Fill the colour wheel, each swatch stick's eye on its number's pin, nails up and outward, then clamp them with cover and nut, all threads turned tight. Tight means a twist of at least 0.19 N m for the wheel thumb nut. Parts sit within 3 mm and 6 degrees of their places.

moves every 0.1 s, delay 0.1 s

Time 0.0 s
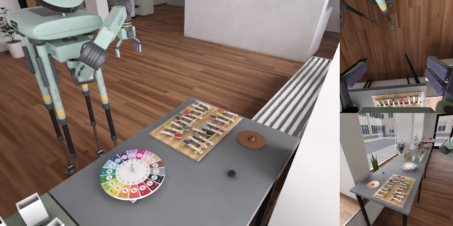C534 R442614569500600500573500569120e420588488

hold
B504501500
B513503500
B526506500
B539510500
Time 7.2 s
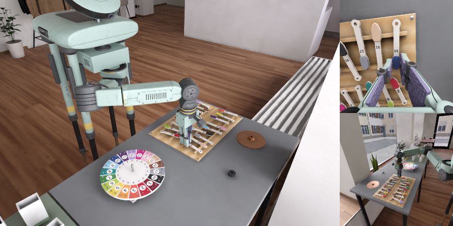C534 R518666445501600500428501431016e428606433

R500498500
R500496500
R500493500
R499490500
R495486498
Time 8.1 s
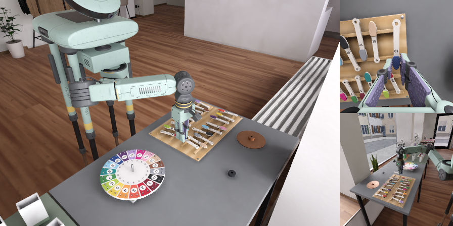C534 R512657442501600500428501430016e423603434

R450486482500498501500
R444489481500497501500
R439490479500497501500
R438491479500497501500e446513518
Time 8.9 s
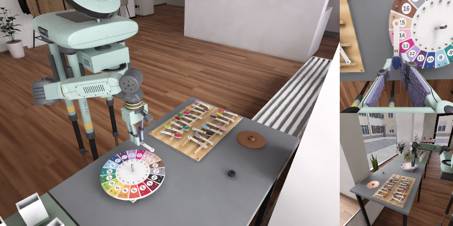C534 R463648425501600500434500425016e378609450

R449502482e468500529
R459508486500499501500
R469513489e481505518
R479514492500499501500e487494517
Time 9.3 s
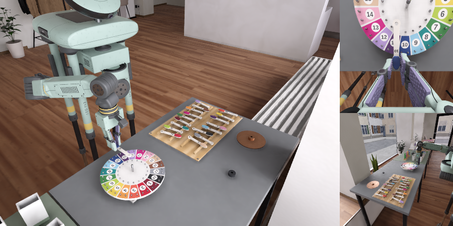C534 R446649420500600500436500424016e369610458

R486512495e492494512
R494508498
R498505499
R500502500
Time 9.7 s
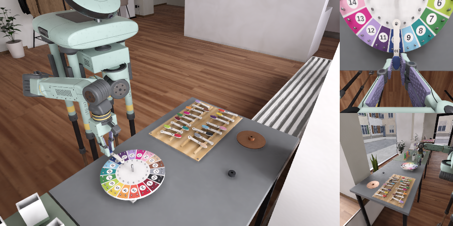C534 R441654418500600500436500423016e365609463

hold
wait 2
R501501500
R501503500499500499500
R501505500
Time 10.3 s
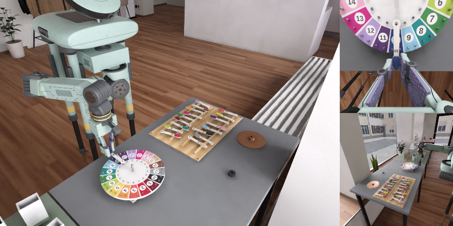C534 R442654418500600500436500423016e365609463

R500506500
R500506500
R500506500
R500505500
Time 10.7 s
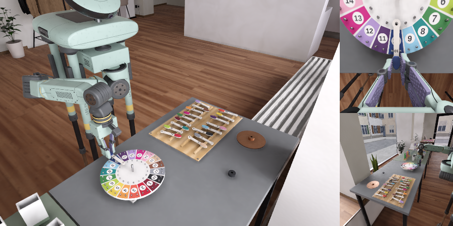C534 R442657418500600499436500423016e364610463

R500503500500500500510
R500501500500500500506
hold
hold
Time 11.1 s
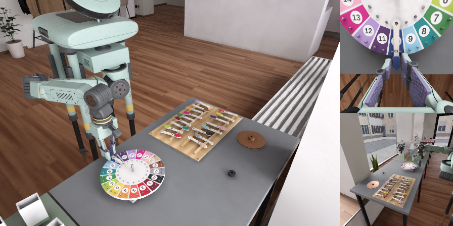C534 R442658418500600499436500423023e364611463

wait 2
R500498500
R500496500
R500493500
R502489501
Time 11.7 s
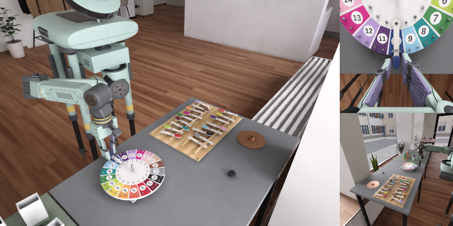C534 R442657418500600499436500423023e364611463

R507486504500499500500
R513485508
R524487514500498500500
R535490520501497500500
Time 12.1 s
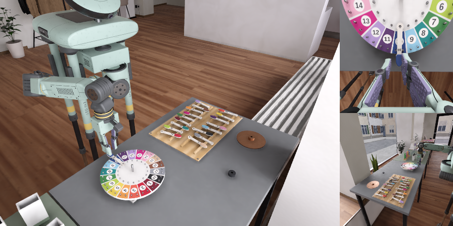C534 R444652419501600499437500423023e366608462

R546496526501495500500
R552501529500494500500
R557505532500493500500
R560507534500492500500e545502465
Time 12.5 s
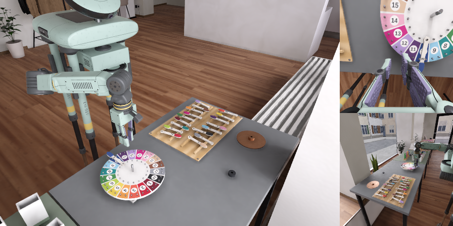C534 R461650429500600500442500419023e376603455

R560509534500492500500e550507464
R559509533501492499500
R558509533500492499500e556501474
R554509531500493499500e557510475
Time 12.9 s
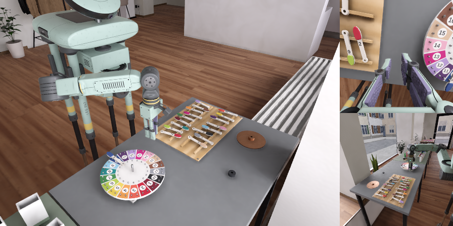C534 R485653443499600500451500413023e396602442

R546512525500495499500e551511481
R537513520
R525512514500499499500
R515510508
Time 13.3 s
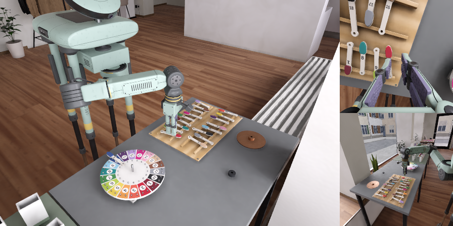C534 R505658454500600500458499409023e417604434

R508507503
R503505501
hold
R499501500501499500500
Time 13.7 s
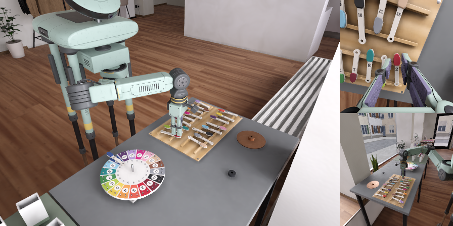C534 R509661456500600499458500409023e422605433

hold
R500500500500500500500
hold
hold
